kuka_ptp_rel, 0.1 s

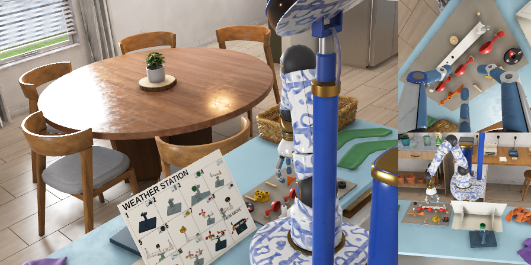R joints 33 19 -11 124 7 38 -66, 326 -247 123, 0 2 -100, 96 28 1, 56, tips 0 -36 147, 31 18 146, -31 18 146. Torso joints 584. Base. Camera -583 975 1048, 67 -60 -43, -70 -71 -10

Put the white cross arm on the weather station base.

PTP_REL {A1 1.32, A2 2.40, A3 -0.07, A4 1.37, A5 2.13, A6 -3.91, A7 0.86}
